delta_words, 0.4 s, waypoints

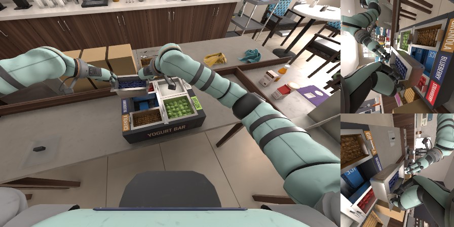R -102 343 425, -7 76 65, -99 1 -11, 0, tips 13 33 104, 17 43 106, 2 44 105. L -265 342 409, -7 81 58, -99 -1 -12, 0, tips 14 -33 104, 22 -43 104, 6 -44 105. Base. Head 0 50. Camera 607, 0 83 56, 100 0 0

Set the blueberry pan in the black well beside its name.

R right 35 down 61 away 8 ccw 9 open 1t503529483i498478488m502491495 L right 39 down 59 near 18 tipaway 1 ccw 9t502471483i495513493m497515491 B500500500 E500500
